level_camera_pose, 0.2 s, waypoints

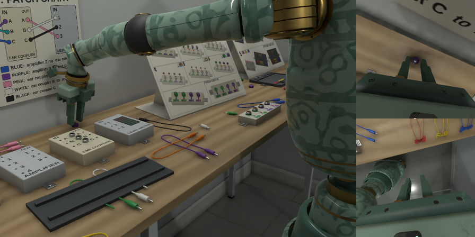R 605 212 1282, -2 100 0, 62 1 78, 25. L -324 381 1019, -18 98 9, 48 1 88, 28. Base. Camera 405, 0 35 94, 100 0 0
R651553570498600500562501578025 L419595505482598509548501588028 B500500500

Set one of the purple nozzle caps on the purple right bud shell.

R651553571 L419597505482598509548501588028
